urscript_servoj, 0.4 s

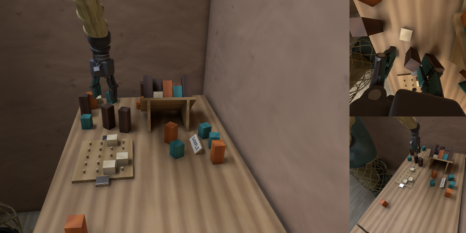R joints 128 20 39 110 -60 -50 24, 679 -57 140, 0 1 -100, 63 -78 -1, 62. Torso joints 654. Base. Camera 335 -1075 591, 50 73 -47, 83 -55 3
servoj([2.2369, 0.3547, 0.6893, 1.9276, -1.0484, -0.8688, 0.4135])
rq_move(114)
set_torso([0.654])
set_base([0.000, 0.000, 0.0000])

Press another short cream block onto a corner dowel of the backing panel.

servoj([2.1357, 0.2682, 0.6882, 1.8620, -1.1040, -0.8050, 0.4032])
set_base([0.000, 0.000, 0.0001])
